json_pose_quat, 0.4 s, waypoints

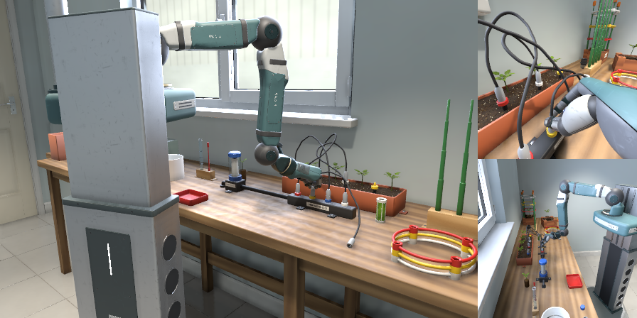R 424 -380 83, 66 -4 -75, 1 -100 6, 0, tips 18 35 124, 17 53 126, 6 45 63. Base. Camera -791 -603 459, 90 37 -22, 37 -93 -2
{"arm": {"position": [0.424, -0.380, 0.083], "rotation": [0.028, 0.936, 0.015, 0.350], "gripper": 0.000, "thumb": [0.018, 0.035, 0.124], "index": [0.017, 0.053, 0.126], "middle": [0.006, 0.045, 0.063]}, "base": [0.000, 0.000, 0.000]}

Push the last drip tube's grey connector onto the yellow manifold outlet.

{"arm": {"position": [0.424, -0.379, 0.083], "rotation": [0.024, 0.939, 0.014, 0.344], "thumb": [0.017, 0.046, 0.120], "index": [0.018, 0.045, 0.121], "middle": [0.006, 0.045, 0.066]}}
